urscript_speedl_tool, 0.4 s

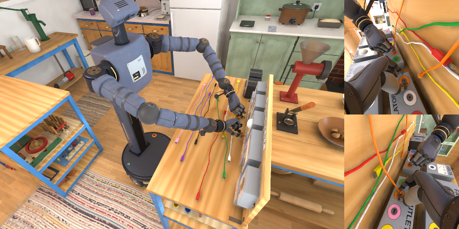R 319 774 606, 75 57 -33, 41 -1 91, 0, tips 14 36 124, 17 57 126, 6 45 63, -10 43 56, -22 41 51. L 379 773 755, 76 56 -34, 41 0 91, 13, tips 15 -27 124, 15 -66 125, 7 -43 74, -10 -40 66, -21 -39 60. Base. Camera 1691, -5 70 71, 100 7 0

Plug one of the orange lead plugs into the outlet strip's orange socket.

speedl(in_tool([0.006, 0.003, -0.005, 0.00, 0.00, 0.00]), a=5) # right
rq_move(255) # right
set_thumb([-0.002, -0.011, 0.006]) # right
set_index([-0.002, 0.009, 0.007]) # right
set_middle([0.000, 0.000, -0.002]) # right
set_ring([0.000, 0.000, 0.000]) # right
set_little([0.000, 0.000, 0.000]) # right
speedl(in_tool([0.000, 0.000, 0.000, 0.00, 0.00, 0.00]), a=5) # left
rq_move(221) # left
set_thumb([0.000, 0.000, 0.000]) # left
set_index([0.000, 0.000, 0.000]) # left
set_middle([0.000, 0.000, 0.000]) # left
set_ring([0.000, 0.000, 0.000]) # left
set_little([0.000, 0.000, 0.000]) # left
set_base([0.000, 0.000, 0.000])
